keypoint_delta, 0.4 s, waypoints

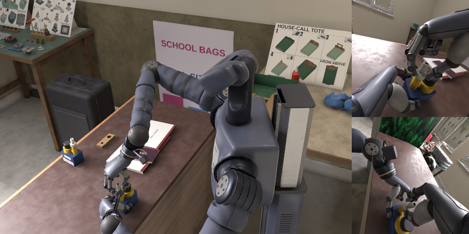R -261 968 1008, 0 100 0, -91 0 -41, 18, tips 15 30 124, 24 63 125, 6 63 125, -10 43 56, -22 41 51. L -263 1044 1010, 41 57 71, 87 0 -50, 51, tips 16 -12 124, 24 -78 125, 6 -78 125, -10 -43 56, -22 -42 51. Base. Camera 1078, -3 55 83, 100 5 0

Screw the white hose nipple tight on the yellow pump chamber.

R499500500484500475512500525t502514496i499493498m500494497r500500500l501499501 L500500500488499507513499493t501483498i499508499m500509498r500500500l501500500 B500500500
